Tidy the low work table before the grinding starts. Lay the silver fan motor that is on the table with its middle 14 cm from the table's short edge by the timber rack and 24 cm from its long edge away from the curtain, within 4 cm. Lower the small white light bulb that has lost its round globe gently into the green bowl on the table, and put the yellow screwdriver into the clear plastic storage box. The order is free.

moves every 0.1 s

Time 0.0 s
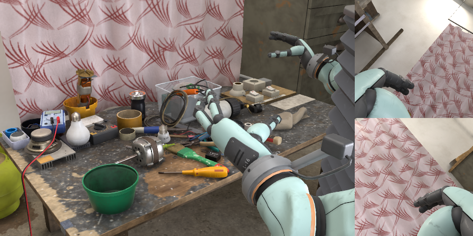C523 R566553499403492522523466591081t513490603i518589604m503590605e655518461 L525548372527488596594527477080t513510603i518411604m503411605e575515288

R501499500 L501498500
R501500500 L501501500
R501505500e499505499 L501506500e498506499
R501511500e499511498 L501511500e497512497
R500516500500500499500e499516498 L500516500e497518496
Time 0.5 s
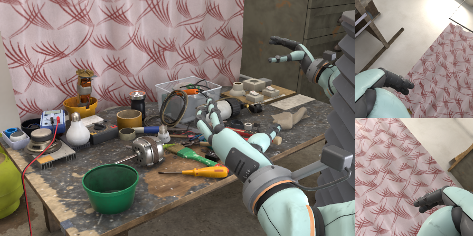C523 R566557499403492522523466591081t513490603i518589604m503590605e655521460 L525552372527488596594527477080t513510603i518411604m503411605e574518288

R500520500e498518498 L500520500500500499500e496520497
R501525500e495521499 L500525500e495522499
R501524500e495520499 L501523500e495523499
R501520500e498519499 L501520500e496521496
R501518500e499518499 L501518500e497521495
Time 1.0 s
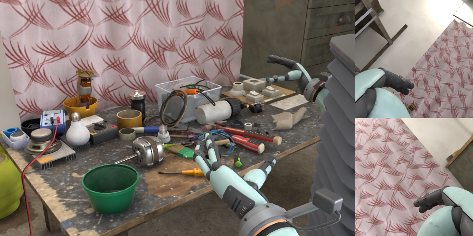C523 R566570499403493522523466591081t513490603i518589604m503590605e653532460 L525565372527487596594526477080t513510603i518411604m503411605e571530287

R501518500500500500500e499518500 L501519500e497522495
R501519500e498518500 L501519500e496522495
R501518501e499518500 L501518500e496521495
R501518500e498518499 L501518500e496521495
R501520500e498519499 L501519500500500500500e496522496
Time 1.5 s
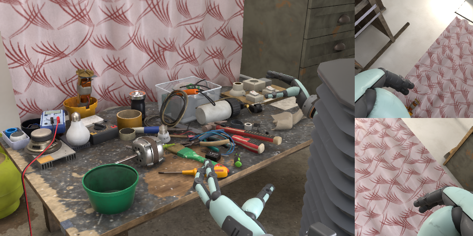C523 R566582499403494522523466591081t513490603i518589604m503590605e652542459 L525577372527488596594526477080t513510603i518411604m503411605e569542284

R501519500500500500500e497519500 L500519500e496522496
R500518500e498518500 L500518500e496522496
R500518500e498518500 L501517500e496521495
R501518500e497518500 L501518500e495522495
R501518500e497518500 L501517500e495522495
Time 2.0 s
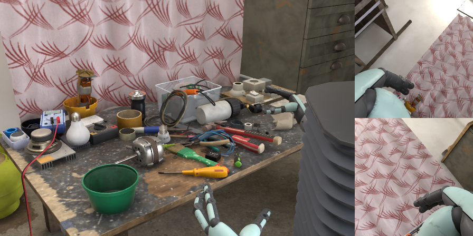C523 R566593499403494522522466591081t513490603i518589604m503590605e651552459 L525589372527488596594525477080t513510603i518411604m503411605e567554282

R500517500e497518500 L500516500e495521495
R500517500500500501500e497518500 L500517500e494521495
R501515501e498517500 L500515500500500501500e494520494
R500510501500500501500e499514499 L500509500e495518492
R500504500 L501503500501500501500e496510495
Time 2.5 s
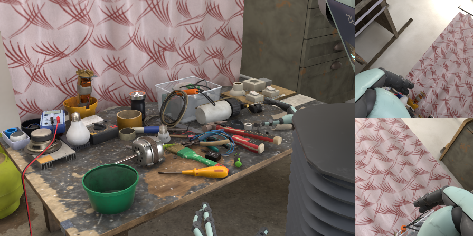C523 R566601499403493522523466591081t513490603i518589604m503590605e650561459 L525597372527488596594526477080t513510603i518411604m503411605e565565278

R500500500500500501500 L501499500
hold
hold
hold
L500500501
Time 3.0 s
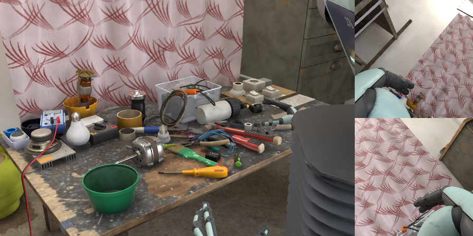C523 R566601499403492522523466591081t513490603i518589604m503590605e650561459 L525596372527487595594527477080t513510603i518411604m503411605e564565277

R500500499t500504501i500496501m500496500
R498501496499500498500t500510501i500490501m500490500e500500502 L501499500
R493503492497500495500t500511501i500488501m500488500e501499505
R488505488494500492500t500513500i500488500m500488500e501498504
R484508484493499489500t500511500i500489500m500488500
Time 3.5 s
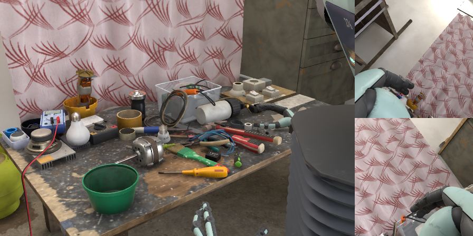C523 R561603495402503522520470593060t513503605i518575606m503576605e650561460 L525596372527487595594527477080t513510603i518411604m503411605e564565277

R481509481492499486500t500511500i500489500m500488500e499501496
R479510479491500485500t500508500i500496500m500497500e499502498
R478510479490500485500t500501500m500499500e497505499
R479509480490499485500t500503500i500498500m500497500e495507501
R479509480491499485500t501514498i500489498m500493499e492509504
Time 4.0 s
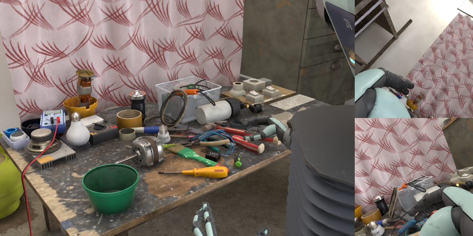C523 R550610483408533518513482598043t513512605i518567606m503568605e649563458 L525596372527487595594527477080t513510603i518411604m503411605e564565277

R478510480491499485500t500500499i500499500m500499500e488513506
R478510480490499485500t500499500i500501500m500499500e485516507
R479510480491499486500i500503501e483518504
R480508482492499487500e482518498
R484507485493499488500e483516498
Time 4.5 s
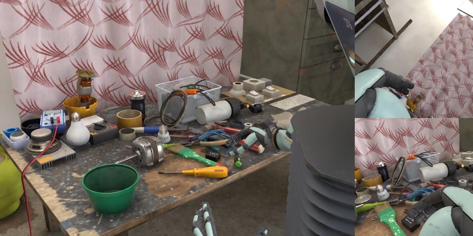C523 R538617473419558510509496599040t513513604i518565606m503565605e641571460 L525596372527487595594527477080t513510603i518411604m503411605e564565277

R489505489495499492500e486512502
R494502494497500495500e490508503
R498500498
hold
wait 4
R501498501
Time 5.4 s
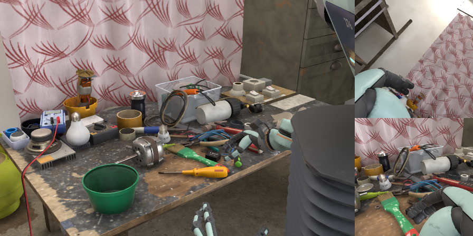C523 R535618470424564507509499600039t513513604i518565606m503565605e637575460 L525596372527487595594527477080t513510603i518411604m503411605e564565277

hold
hold
R499502500
R496506500
R492510501
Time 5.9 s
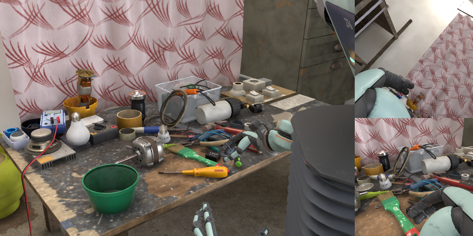C523 R535619470424564507509499600039t513513604i518565606m503565605e636576460 L525596372527487595594527477080t513510603i518411604m503411605e564565277

R489514502
R488517502499499500500
R488518501
R489516501
R491513500e485508506
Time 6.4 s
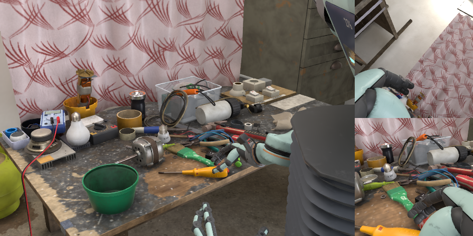C523 R528629471423564506508500600039t513513604i518565606m503565605e628581462 L525596372527487595594527477080t513510603i518411604m503411605e564565277

R493509500e487506507
R495507501e490505504
R497505501
R498504501
hold
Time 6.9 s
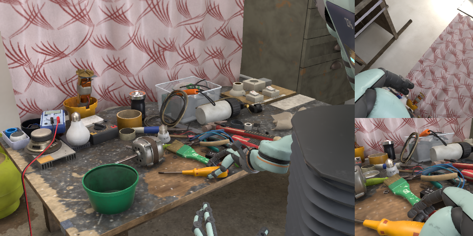C523 R525632471423564507508499600039t513513604i518565606m505564605e624583464 L525596372527487595594527477080t513510603i518411604m503411605e564565277

hold
hold
Rm498501501
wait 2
Rt500504500i500495500m498497500
Rt500505500i500494500m498495500
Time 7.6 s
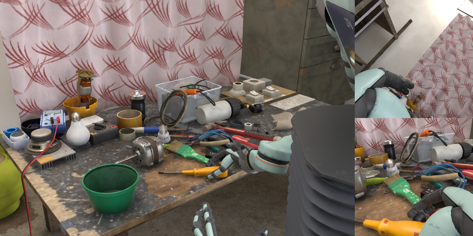C523 R525633471424564507508499600039t513514604i518564606m505565605e624583464 L525596372527487595594527477080t513510603i518411604m503411605e564565277

Rt500505500i500494500
Rt500505500i500493500m499495500
Rt500504500i500494500m499495500
Rt500504500i500493500
Rt500504500i500493500m499495500
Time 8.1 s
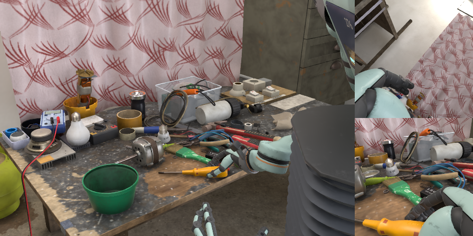C523 R525633471423564507508499600026t513520605i518555606m504561605e624583464 L525596372527487595594527477080t513510603i518411604m503411605e564565277

Rt500499500i500498499m499495500
Rm499495500
Rm499494500
hold
Rm499494500
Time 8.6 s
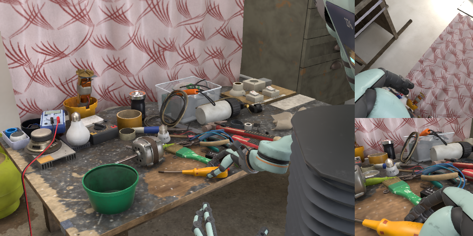C523 R525633471423564507508499600025t513518605i518553605m504558606e624583464 L525596372527487595594527477080t513510603i518411604m503411605e564565277

Rm499493499
Rm499493499
Rm499493499
Rm500494499
Rm500496499
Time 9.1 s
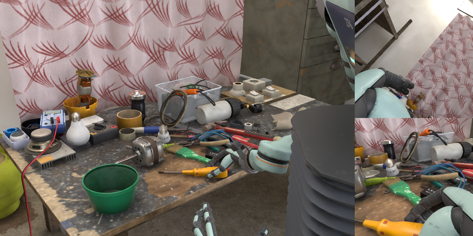C523 R525633471423564507508499600023t513518605i518553605m504554606e624583464 L525596372527487595594527477080t513510603i518411604m503411605e564565277

Rt501519495i499490497m500494497
Rt503534487i499481492m500489495
Rt505542479i499475487m500485493
Rt504539480
Ri499474487m500484493
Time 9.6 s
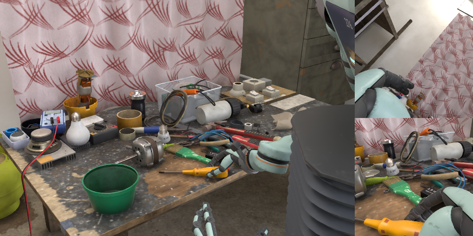C523 R525633471423564507508500600018t513522604i518552605m504553605e624583464 L525596372527487595594527477080t513510603i518411604m503411605e564565277

hold
hold
hold
R501496500
R501490500
R500480500t504536483i499475488m500485493
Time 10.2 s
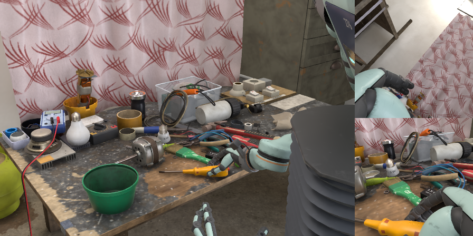C523 R525631471424564506508500600018t513522604i517552605m504553606e624583464 L525596372527487595594527477080t513510603i518411604m503411605e564565277

R501473500t502529488i499480491m499487494
R501468504502499501500
R499466509505498502500t503534485i496478490m500485493
R499468516508496502500t506537482m502483492
R498469524511494503500t507535481i494487493m502478489
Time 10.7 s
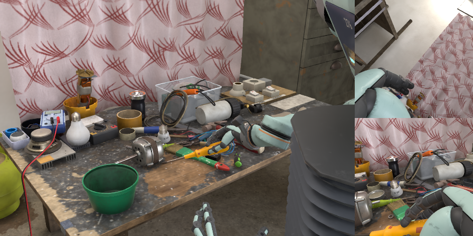C523 R525615475422563508505493600012t509526603i521543603m504557607e629580466 L525596372527487595594527477080t513510603i518411604m503411605e564565277

R497472530513493504500t510536481i495484492m501473487
R497474534515492504500i498488494m499470485
R496476538516491503500t511531483i500497499m498466482
R496479542516490502500t509530484i499491494m502469485
R495481545515490500500t510531483i500490494m503468484
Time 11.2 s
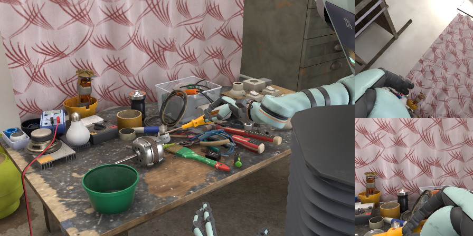C523 R522601495418556511489466593003t509531602i516534599m502560608e631570487 L525596372527487595594527477080t513510603i518411604m503411605e564565277

R495482547515491499500
R495483548515491498500
R495482548514490497500
R495481548512490495500t510531483i499490493
R495479548511491493500
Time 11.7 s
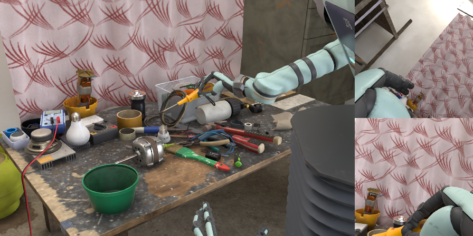C523 R519592522419558509469444577003t510531602i517533599m503559609e628550510 L525596372527487596594527477080t513510603i518411604m503411605e564565277

R495477548509492490500
R494476549508492488500
R494476548507492488500t510531484m502467483
R494477547507492487500
R494480547508493486500
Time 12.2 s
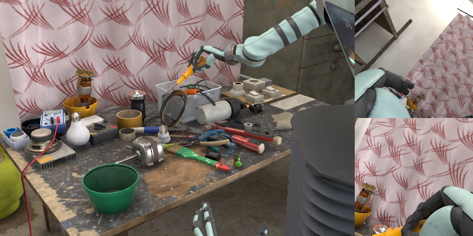C523 R516581548432573505444444561003t510530603i517533599m502559609e619522523 L525596372527487596594527477080t513510603i518411604m503411605e564565277

R494482546509494486500
R494483545509495486500
R494485545509495485500
R494487545510496485500
R494488544510496486500
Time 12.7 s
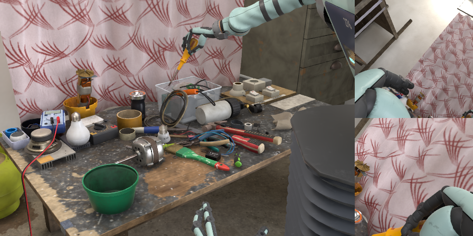C523 R512573574455588512424454545003t510530603i517533599m502559609e609515527 L525596372527488596594527477080t513510603i518411604m503411605e564565277

R494491542511496486500i499490493m503467481e472509507
R494496541511497486500e466506506 Le500501501
R494498537511498487500e465507504
R495499531511498488500e469509502
R497498522508499491500e474506502
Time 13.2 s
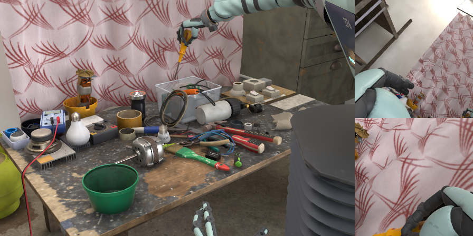C523 R510572595474593526412466534003t511530603i517533599m501558609e593521530 L525596372527488596594527477080t513510603i518411604m503411605e564565277

R499499513505499495500
R500498506503499497500
hold
R501498499501501500500
hold
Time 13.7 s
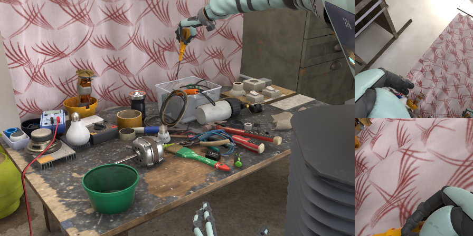C523 R509572601481593532409471531003t511530603i517533599m501558609e589522530 L525596372527488596594527477080t513510603i518411604m503411605e565565277

R501498498
hold
hold
R501498498499499501500t509531485i499489493m504467480
R501498497496499503500
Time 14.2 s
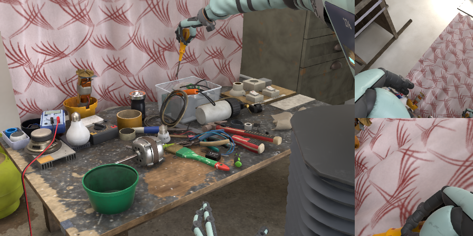C523 R509572600481593531410471531003t511530603i517533599m501558609e589523530 L525596372527488596594527477080t513510603i518411604m503411605e564565277

R501498496493499506500
R500499495491498508500
R500503496491499507500t510533483m504466479
R498507496492500506500
R496510496495500504500
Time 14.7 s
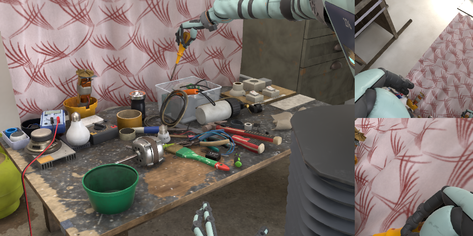C523 R508575598469594516413465534004t511529604i517532599m501557608e588531529 L525596372527488596594527477080t513510603i518411604m503411605e564565277

R495514497497501502500
R495515498498503500500
R495516497499503499500
R495515496499503499500
R495515495499503499500
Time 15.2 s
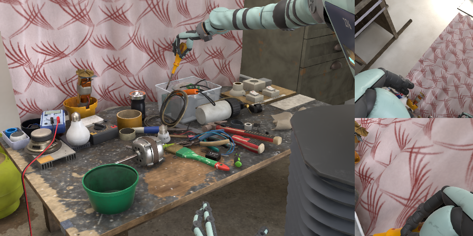C523 R505584597469594513414466539003t511529604i517532599m501557608e583537528 L525596372527488596594527477080t513510603i518411604m503411605e564565277

R494516495499503500500
R494517495499503500500
R494517494499503499500
R493516493500503499500
R494515494
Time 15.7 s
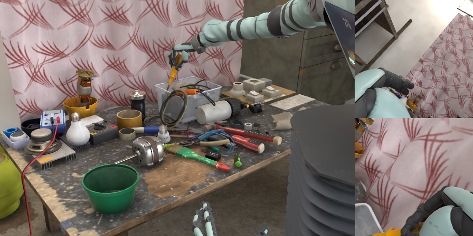C523 R501595594471595513417468545003t511529604i517532599m501557608e579542526 L525596372527488596594527477080t513510603i518411604m503411605e564565277

R495512495500501500500t509533483i499489492
R497510495t508527488i499493495m504468481
R498508496500501500500t507522492i500496498m504470484
R499504497
R500501497i500496497
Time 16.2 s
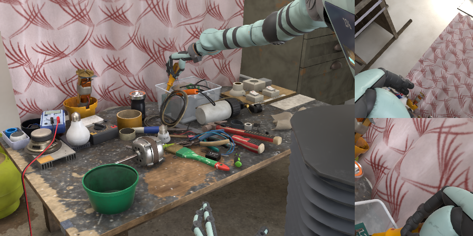C523 R499602593472595513417469546004t510527604i516531599m502556608e576546524 L525596372527488596594527477080t513510603i518411604m503411605e565565277

R500499498t508526490i500496497m503471483
hold
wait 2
Rt508528489i500497499
hold
R501496498
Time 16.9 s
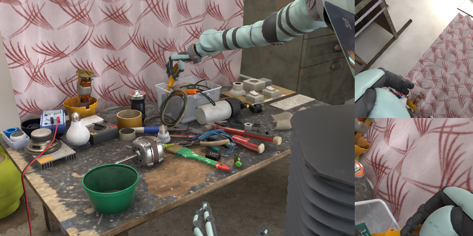C523 R498602592472595513417469546005t511526605i516531599m502555608e576546524 L525596372527488596594527477080t513510603i518411604m503411605e564565277

R501495498
hold
hold
hold
Rt505517495i500499499m502482492
Rt501503500i500499500m500497499
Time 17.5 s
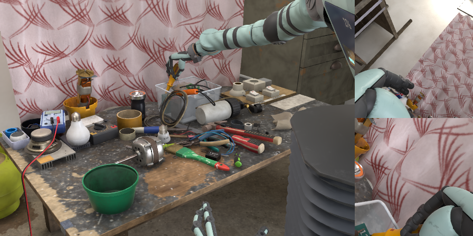C523 R498602592472595513417469546005t511525605i516531599m502555608e577546524 L525596372527488596594527477080t513510603i518411604m503411605e564565277

Rt500499500i500501500m500501500
Rt500499500i500502501m500501500
Rt501499499i500503500m500502499
Rt501498499i500503500m500502499
Rt501495499i500515503m500505498
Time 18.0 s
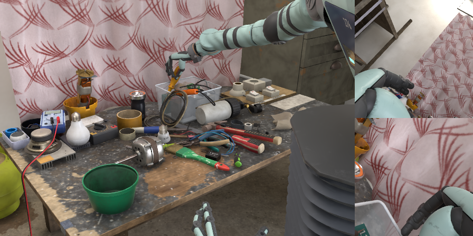C523 R498602592471595513417469546011t511523604i516534600m502558608e577546524 L525596372527488596594527477080t513510603i518411604m503411605e564565277

Rt501491500i500522505m501507498
Rt501491500i501525505m501507498
Rt501495500i501518503m501504499
Rt501498500i501511501
hold
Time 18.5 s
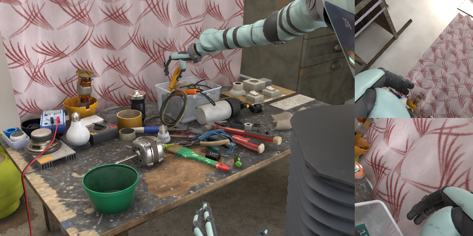C523 R498602592471595513417469546037t512514604i517562605m503565605e577546524 L525596372527488596594527477080t513510603i518411604m503411605e564565277

Rm500499500
Ri500501500
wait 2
R500492498t500496500i500505500m500504500
R498486496t500494500i500507500m500506500
R496478493e507480508
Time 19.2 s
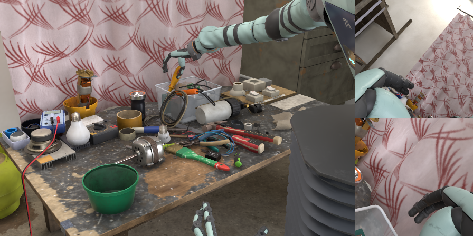C523 R497598591471595513417468547046t512510604i517568605m503568605e578544525 L525596372527488596594527477080t513510603i518411604m503411605e564565277

R494471490499501501500e509470510
R495472484497504503500
R497478479495506504500
R499487479495506504500
R498495479494504504500
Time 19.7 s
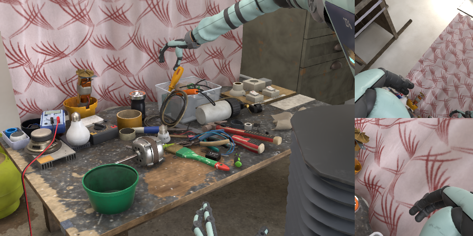C523 R495588582467594510423467555049t512508604i517570605m503570605e582521530 L525596372527487596594527477080t513510603i518411604m503411605e565565277

R501498482494504504500e484468499 Le500501501
R505497487496505503500
R508496489496507503500
R508499479493509504500
R508499471491512506500
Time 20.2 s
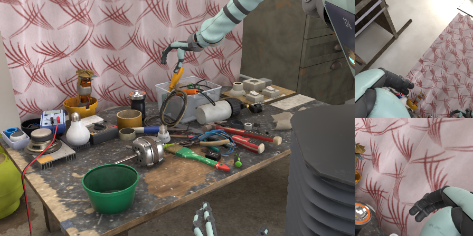C523 R496587574460592505433467566049t512508604i517570605m503570605e578507529 L525596372527488595594527477080t513510603i518411604m503411605e565565277

R507498468490513507500
R507499467489513508500
R507502467489513508500
R506507467490512508500
R506513467490512508500
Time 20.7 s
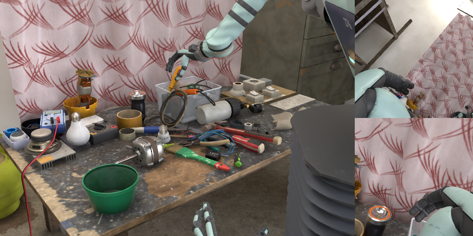C523 R499589556448585500457474586049t512508604i517570605m503570605e579502528 L525596372527487596594527477080t513510603i518411604m503411605e565565277

R506518466489513508500
R505522466490513508500
R505523467490512508500
R506523467490512508500
R506522467490512508500
